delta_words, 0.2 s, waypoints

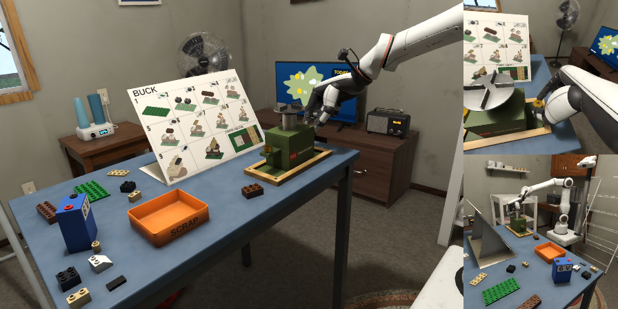R 225 301 932, -48 87 -12, -27 -1 96, 8, tips 22 45 176, 23 87 178, 10 62 95, -14 58 84, -30 58 76. Base. Camera 398, -3 37 93, 100 9 0

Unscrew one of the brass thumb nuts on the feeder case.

R left 1 ccw 10 close 8t500513496i502484495m500500496r499501497l500501497 B500500500
